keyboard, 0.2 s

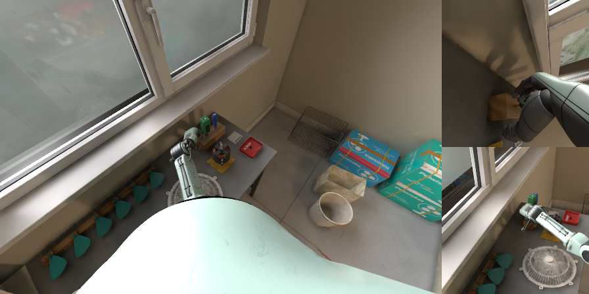R -118 832 595, 44 85 29, -27 -18 95, 68, tips 19 13 148, 31 100 150, 9 99 150, -13 48 80. Base. Head -8 56. Camera 935, 0 83 56, 100 0 0

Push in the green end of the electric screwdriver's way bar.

> w1
